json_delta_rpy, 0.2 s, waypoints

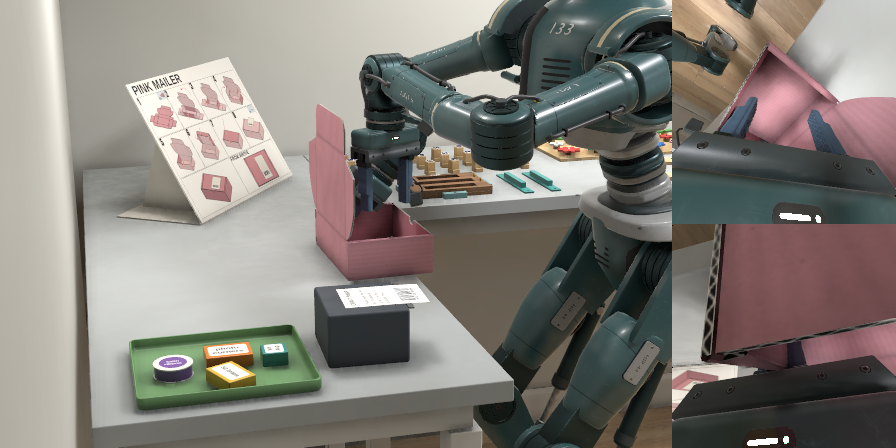R 469 -112 825, 64 0 -76, -1 100 0, 10. L 421 51 918, 0 0 -100, 91 42 0, 72. Base. Camera 927 1766 1384, -23 -93 -27, -97 24 -2

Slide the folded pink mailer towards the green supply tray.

{"right": {"position": {"x": 29.3, "y": 1.1, "z": -1.0}, "rotation": {"roll": 0.0, "pitch": 0.0, "yaw": -0.3}, "grip": 0.06}, "left": {"position": {"x": 3.1, "y": 31.9, "z": 15.5}, "rotation": {"roll": 0.0, "pitch": 0.1, "yaw": 13.1}}, "base": {"forward": -0.2, "left": 0.1, "turn_left": 0.0}}
